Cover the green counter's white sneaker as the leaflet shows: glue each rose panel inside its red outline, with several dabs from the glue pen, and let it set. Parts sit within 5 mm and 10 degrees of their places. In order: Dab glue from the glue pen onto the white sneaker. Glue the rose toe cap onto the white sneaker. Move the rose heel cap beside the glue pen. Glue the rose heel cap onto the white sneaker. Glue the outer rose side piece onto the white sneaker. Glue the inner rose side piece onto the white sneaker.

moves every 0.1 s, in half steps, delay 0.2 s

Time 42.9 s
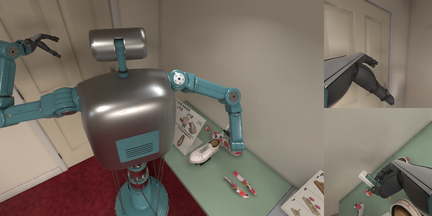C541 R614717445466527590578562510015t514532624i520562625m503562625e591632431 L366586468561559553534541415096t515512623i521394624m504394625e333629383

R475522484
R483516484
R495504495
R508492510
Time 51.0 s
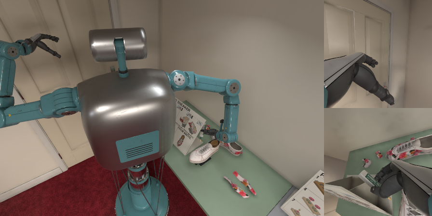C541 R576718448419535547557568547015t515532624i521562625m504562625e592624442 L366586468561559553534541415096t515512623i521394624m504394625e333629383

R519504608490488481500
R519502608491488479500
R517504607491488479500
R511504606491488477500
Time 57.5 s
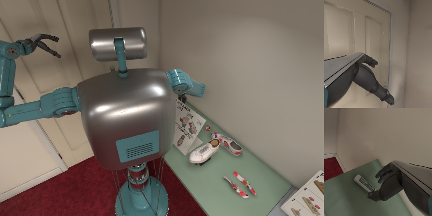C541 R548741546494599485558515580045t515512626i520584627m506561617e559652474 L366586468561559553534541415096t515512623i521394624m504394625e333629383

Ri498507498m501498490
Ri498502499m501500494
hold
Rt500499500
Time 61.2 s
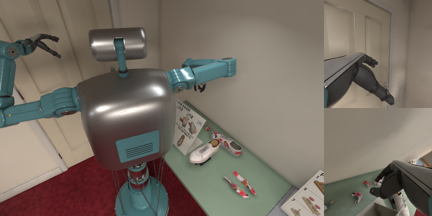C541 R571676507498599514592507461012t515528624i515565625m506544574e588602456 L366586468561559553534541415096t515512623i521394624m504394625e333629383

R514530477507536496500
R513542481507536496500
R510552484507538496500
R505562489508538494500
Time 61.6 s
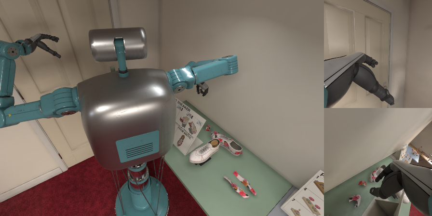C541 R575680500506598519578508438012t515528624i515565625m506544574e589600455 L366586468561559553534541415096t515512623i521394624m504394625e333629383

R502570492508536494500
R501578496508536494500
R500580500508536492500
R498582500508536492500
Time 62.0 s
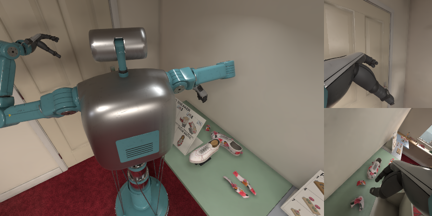C541 R577693498515596522558509419012t515528624i515565625m506544574e588610458 L366586468561559553534541415096t515512623i521394624m504394625e333629383

R498584500508536492500
R498584500508536492500
R498584500508536492500
R498584500508536492500
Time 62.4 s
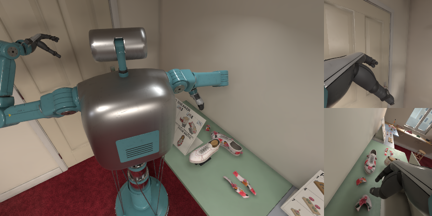C541 R577711498527594521534511407012t515528624i515565625m506544574e584626461 L366586468561559553534541415096t515512623i521394624m504394625e333629383

R498582501508536494500
R498578501508530494500
R497572503505522495500
R495560503503512497500
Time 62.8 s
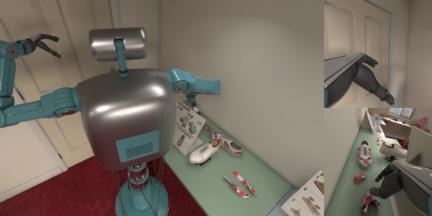C541 R577729497538591517508515402012t515528624i515565625m506544574e577641463 L366586468561559553534541415096t515512623i521394624m504394625e333629383

R495546503
R498524501
R500508502502498500500
hold
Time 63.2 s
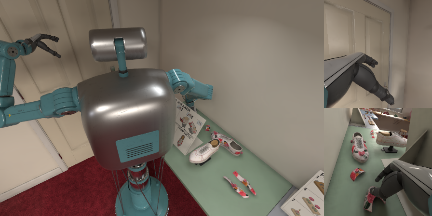C541 R577742498542590515498517402012t515528624i515565625m506544574e569651465 L366586468561559553534541415096t515512623i521394624m504394625e333629383

hold
hold
R498512500
R498522500500502500500
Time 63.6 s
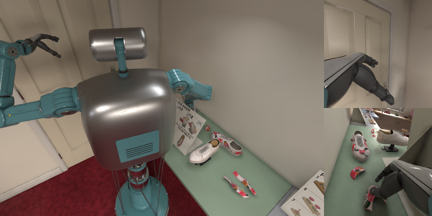C541 R576743498542589516499518402012t515528624i515565625m506544574e568652465 L366586468561559553534541415096t515512623i521394624m504394625e333629383

R498524500
R500520500
R498518501
R498516501
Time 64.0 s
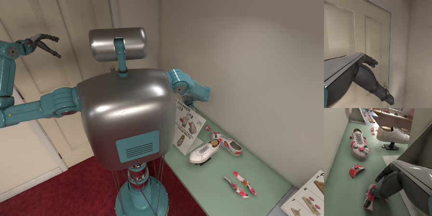C541 R576748498542590515498518402012t515528624i515565625m506544574e566654466 L366586468561559553534541415096t515512623i521394624m504394625e333629383

R498510501
hold
hold
Rt500504500i500499500
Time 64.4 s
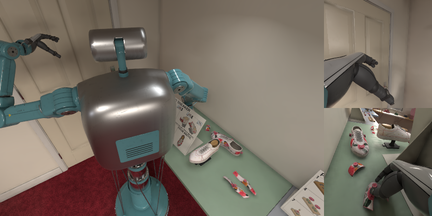C541 R576750498542589516498518402012t515528624i515565625m506544574e563656466 L366586468561559553534541415096t515512623i521394624m504394625e333629383

Rt500506500i500497500
Rt500506500
Rt500505500i500497501
Rt500505500i500496500
Rt500502499i500499499
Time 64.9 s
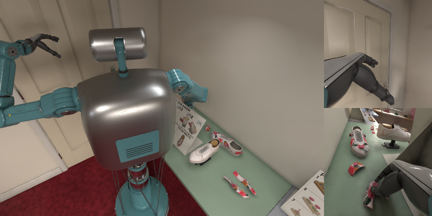C541 R576750498542589516498518402006t515533625i515563625m506544574e563656466 L366586468561559553534541415096t515512623i521394624m504394625e333629383

Rt500503498i500497498m500500498
Rm500500497
Rt500505499i501495499m500500497
Rm500500497
hold
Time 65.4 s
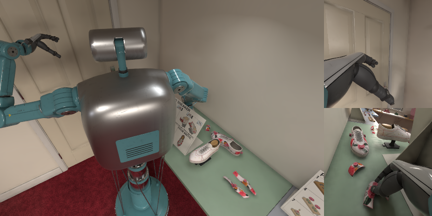C541 R576750498542589516498518402004t515534624i515562625m506544572e563656466 L366586468561559553534541415096t515512623i521394624m504394625e333629383

R500498500
R500480500
R501458496500502502500
R508436485501508504500
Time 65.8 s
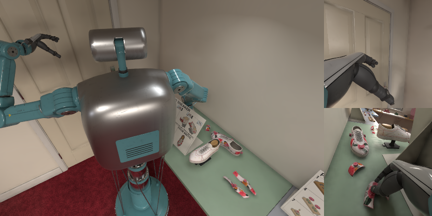C541 R576750498542589516498518402004t515534624i516562625m506544570e563656466 L366586468561559553534541415096t515512623i521394624m504394625e333629383

R513424470502516509500
R520414453501524513500
R522412442501530515500
R523410438503534515500
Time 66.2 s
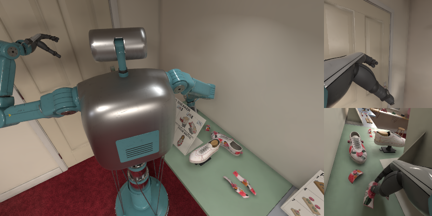C541 R577738495540591514492519402004t515534624i516562625m506544570e574646463 L366586468561559553534541415096t515512623i521394624m504394625e333629383

R523410438502534517500
R523408438500534516500
R523408438500534518500
R523408438502534517500e487356493
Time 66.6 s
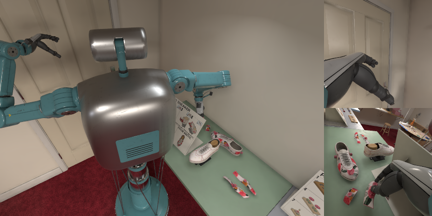C541 R582719482533594508468519407004t515534624i516562625m506544570e587619458 L366586468561559553534541415096t515512623i521394624m504394625e333629383

R525410438502534517500e483376475
R526410436502534517500e483396461
R526410436502534517500
R520414437502534517500
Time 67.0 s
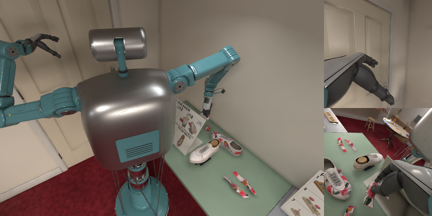C541 R586699468523597503445515418004t515534624i516562625m506544570e586588456 L366586468561559553534541415096t515512623i521394624m504394625e333629383

R513422437501536515500
R496440439497536512500
R479458441494536509500
R461478447490536506500
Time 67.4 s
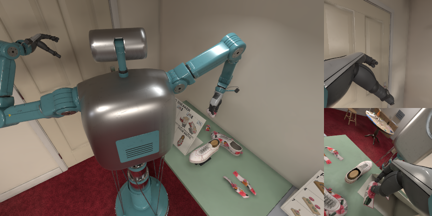C541 R589681454512599500424509435004t515534624i516562625m506544570e582571444 L366586468561559553534541415096t515512623i521394624m504394625e333629383

R448498452487536503500
R437516456485536501500
R433530455484536500500
R434546451482534498500
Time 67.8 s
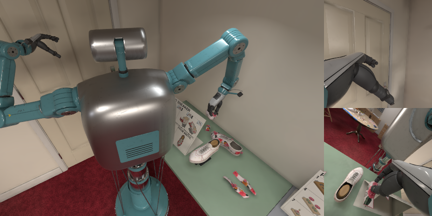C541 R581676443506599492409502458004t515534624i516562625m506544570e579565438 L366586468561559553534541415096t515512623i521394624m504394625e333629383

R441558445483532496500
R451570441483530494500
R459578439483528492500
R468582439483526492500t502505499i500496499m500500499
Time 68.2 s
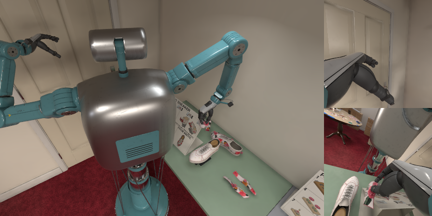C541 R567685431504597478402500482004t515534624i516562625m506544570e582570441 L366586468561559553534541415096t515512623i521394624m504394625e333629383

R472584440484526490500
R472586440484524490500
R472586440484524490500
R474576446485522492500
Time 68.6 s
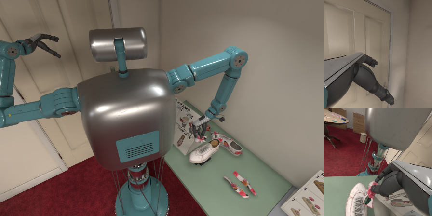C541 R560703417504594465400506503004t516534624i515562625m507544569e589588445 L366586468561559553534541415096t515512623i521394624m504394625e333629383

R482566456489516493500
R492552475493508494500t499504499
R498538491
R500520498
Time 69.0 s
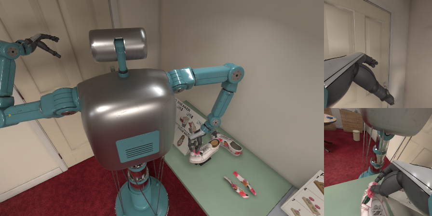C541 R554719406503589454402513517004t517535625i515562625m507544569e592609447 L366586468561559553534541415096t515512623i521394624m504394625e333629383

hold
R500500498
hold
hold
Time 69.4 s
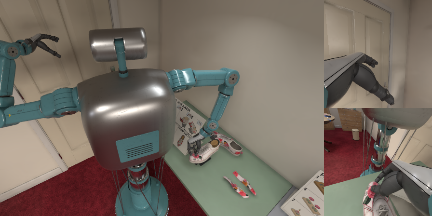C541 R554724405504588453403514518004t516535625i515562625m507544569e590615451 L366586468561559553534541415096t515512623i521394624m504394625e333629383

hold
R500482490506500501500
R502458476514500501500
R504432458524498502500e512436460
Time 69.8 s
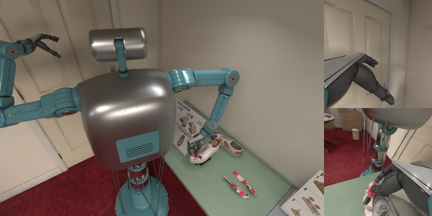C541 R554724404504589454403514518004t516535625i515562625m507544569e590615451 L366586468561559553534541415096t515512623i521394624m504394625e333629383

R503414447530496503500e506432466
R505408446534496502500e499446487
R503416453535494500500e495478511
R504452474526494496500e497504514
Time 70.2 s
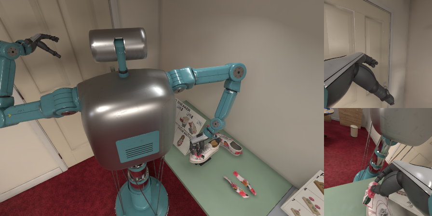C541 R555709395503596471402509519004t516535625i515562625m507544569e593603444 L366586468561559553534541415096t515512623i521394624m504394625e333629383

R500496500513496491500e499514512
R495544528499496487500
R493574546487498485500e497532520
R492582551485500484500e497540522
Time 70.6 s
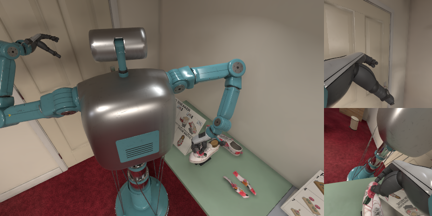C541 R555702393509599485402511517004t516535625i515562625m507544569e592601446 L366586468561559553534541415096t515512623i521394624m504394625e333629382

R492572543485500486500e495540519
R495556530
R500538510497500497500
R501522504
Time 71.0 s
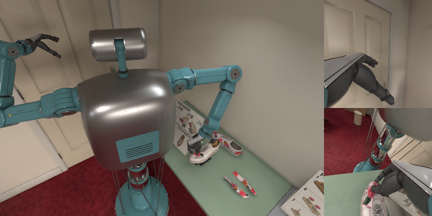C541 R554718402519595476404523514004t516535625i515562625m507544569e591610449 L366586468561559553534541415096t515512623i521394624m504394625e333629383

hold
hold
hold
R502510500501500504500
R502518500502500509500
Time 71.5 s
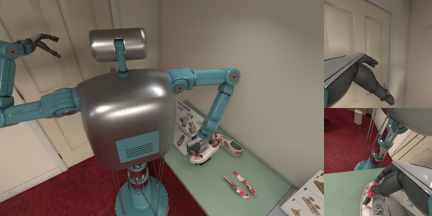C541 R554722403519595475404523514004t516535625i515562625m507544569e591614450 L366586468561559553534541415096t515512623i521394624m504394625e333629383

R502518500502500507500
R502514500
R503512503
R501512502
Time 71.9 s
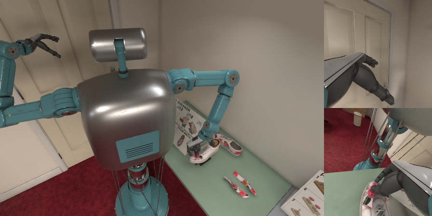C541 R554725403515596476403519515004t516535625i515562625m507544569e590617450 L366586468561559553534541415096t515512623i521394624m504394625e333629383

hold
hold
hold
hold
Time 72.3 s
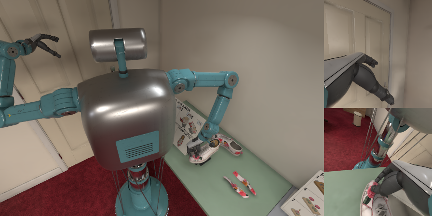C541 R555727403515596476403519515004t515534625i515562625m507544569e590619451 L366586468561559553534541415096t515512623i521394624m504394625e333629383

hold
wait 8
R500502500
hold
R502502500
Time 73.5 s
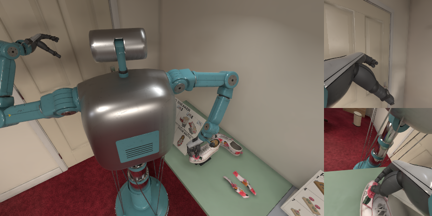C541 R555727403516596476403519515004t515534625i515562625m507544569e590619451 L366586468561559553534541415096t515512623i521394624m504394625e333629383

hold
hold
hold
hold
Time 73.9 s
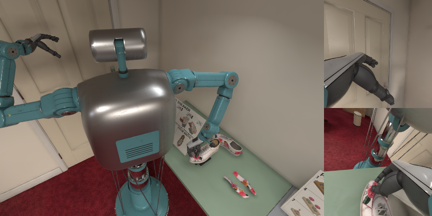C541 R555728403515596476403519515004t515534625i515562625m507544569e590619451 L366586468561559553534541415096t515512623i521394624m504394625e333629383

R500502500
hold
R500502500
hold
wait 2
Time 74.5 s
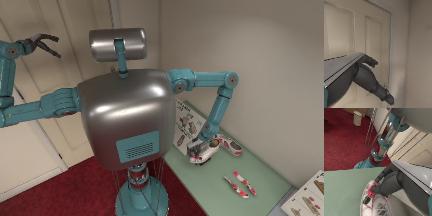C541 R555728403515596476403519515004t515534625i515562625m507544569e590619451 L366586468561559553534541415096t515512623i521394624m504394625e333629383

hold
Rt500502500i501498500
Rt501500500i500499500
Rt500499500i500501500
Rt500499500i499502500
Rt500498500i500503500
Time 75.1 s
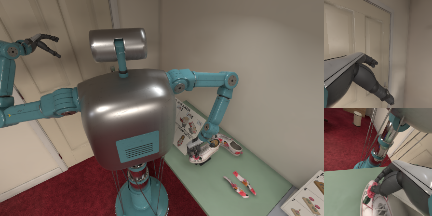C541 R555728403515596476403519515005t515534625i516562625m507544569e590619451 L366586468561559553534541415096t515512623i521394624m504394625e333629383

Rt500497500i500503500
Rt500495500m500500502
hold
Rm500500502
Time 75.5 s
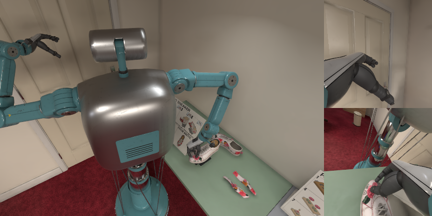C541 R555728403516596476403519515008t515531625i515565625m507544569e590619451 L366586468561559553534541415096t515512623i521394624m504394625e333629383

Rt500499499m500500502
R500498500m500500502
R498490500m500500502
R497484497m500500502
R497480497
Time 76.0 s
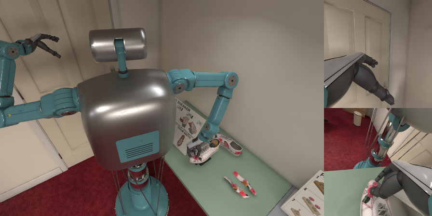C541 R555728403516596476403519515012t515528624i515566625m507544572e590619451 L366586468561559553534541415096t515512623i521394624m504394625e333629383

R496476499
R496470501
R496474501500500502500
hold
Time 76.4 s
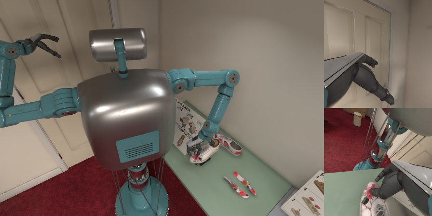C541 R554724403516596477403519515013t515527624i515566625m507544574e591615450 L366586468561559553534541415096t515512623i521394624m504394625e333629383

R500498500
hold
hold
R502510500505500505500
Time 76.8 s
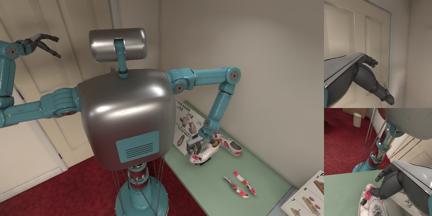C541 R554720403515596476403519515013t515527624i515566625m507544574e591612450 L366586468561559553534541415096t515512623i521394624m504394625e333629383

R502520500507500512500
R502526499506500516500
R503526497505500514500
R502524499502500509500
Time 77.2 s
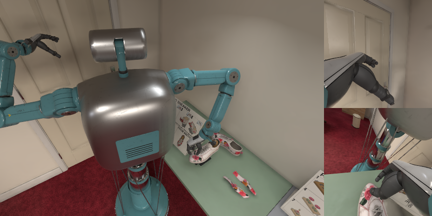C541 R554722403511597479402514515013t515527624i515566625m507544574e591615450 L366586468561559553534541415096t515512623i521394624m504394625e333629383

R501522502
hold
hold
R502500500
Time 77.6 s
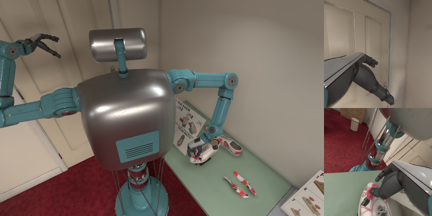C541 R554728403504598481401507515013t515527624i515566625m507544574e590621450 L366586468561559553534541415096t515512623i521394624m504394625e333629383

Rt500502500i500497500
R500500500t500504500i500495500
Ri500495500
Rt500503500i500495500
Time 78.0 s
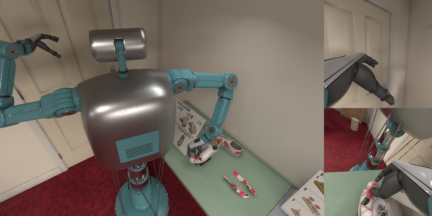C541 R554728403504598481401507515011t515528624i516565626m507544574e590622450 L366586468561559553534541415096t515512623i521394624m504394625e333629383

Rt500503500i501495500
Rt500503500i501495500
Rt500501501i500499500
Rt500502499i500496498
